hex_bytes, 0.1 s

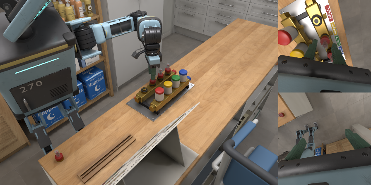R -647 419 370, 0 100 0, -80 0 -59, 110. L 44 629 868, 0 100 0, -20 0 98, 40. Base. Camera 763, -2 65 76, 100 3 0

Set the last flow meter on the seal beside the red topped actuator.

8008008008008008000008D377F7C4804801755A33800800800
